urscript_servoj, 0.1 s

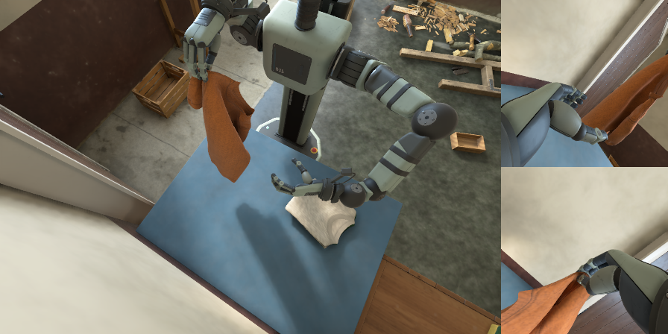R joints 168 17 69 92 69 -12 -12, 478 -50 1361, 47 8 -88, 88 1 47, 0, tips 13 42 100, 19 48 106, 4 48 106, -11 41 102. L joints 128 51 11 96 -62 -34 21, 486 171 1106, -35 -94 -1, -94 35 0, 65, tips 12 0 105, 18 -78 105, 3 -78 105, -11 -79 102. Torso joints 710. Base. Camera 737 241 1748, -30 -23 -93, -52 85 -5
servoj([2.9271, 0.2962, 1.2078, 1.6046, 1.1960, -0.2128, -0.2089]) # right
rq_move(255) # right
set_thumb([0.013, 0.042, 0.100]) # right
set_index([0.019, 0.048, 0.106]) # right
set_middle([0.004, 0.048, 0.106]) # right
set_ring([-0.011, 0.041, 0.102]) # right
servoj([2.2257, 0.8901, 0.1919, 1.6837, -1.0786, -0.6000, 0.3675]) # left
rq_move(48) # left
set_thumb([0.012, 0.000, 0.105]) # left
set_index([0.018, -0.078, 0.105]) # left
set_middle([0.003, -0.078, 0.105]) # left
set_ring([-0.011, -0.079, 0.102]) # left
set_torso([0.710])
set_base([0.000, 0.000, 0.0000])

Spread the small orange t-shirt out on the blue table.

servoj([2.9289, 0.2977, 1.2084, 1.6065, 1.1972, -0.2131, -0.2081]) # right
set_thumb([0.017, 0.067, 0.083]) # right
set_index([0.016, 0.025, 0.094]) # right
set_middle([0.004, 0.036, 0.099]) # right
servoj([2.2952, 0.8827, 0.1353, 1.7860, -1.0401, -0.5213, 0.3066]) # left
rq_move(52) # left
set_thumb([0.013, -0.001, 0.105]) # left
set_index([0.018, -0.077, 0.105]) # left
set_base([0.000, 0.000, -0.0002])
